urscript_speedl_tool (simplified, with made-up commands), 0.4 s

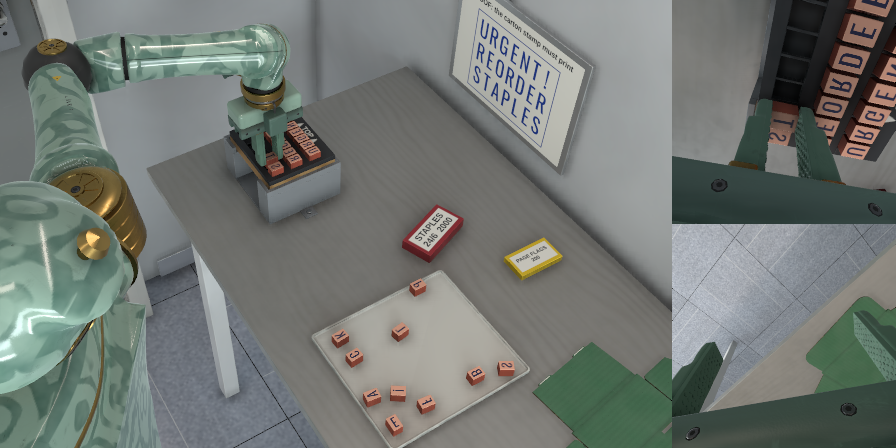R 105 804 144, 0 100 0, 2 0 100, 110. L -108 951 1000, 1 100 -1, 85 0 52, 21. Base. Camera 1066, 0 75 66, 100 0 0

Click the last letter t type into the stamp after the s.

right: speedl(in_tool([0.000, 0.000, 0.000, 0.00, 0.00, 0.00]), a=5)
right: rq_move(0)
left: speedl(in_tool([0.001, 0.001, 0.006, 0.00, 0.00, -0.01]), a=5)
left: rq_move(255)
set_base([0.000, 0.000, 0.000])
